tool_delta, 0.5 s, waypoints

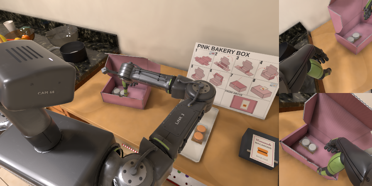R -103 598 658, -15 99 3, 18 0 98, 65, tips 15 7 124, 21 87 125, 4 87 126, -12 88 121, -27 89 109. L -398 571 724, 17 98 -10, -53 1 -85, 23, tips 15 -27 124, 21 -66 125, 4 -66 125, -13 -67 121, -28 -69 109. Base. Camera 714, -5 69 72, 100 7 0

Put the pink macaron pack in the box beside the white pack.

R324403482510500441501t500500500i500500500m500500499r500500500l500501500 L500501499500500500501t500500500i500500500m500500500l500500500 B500500500
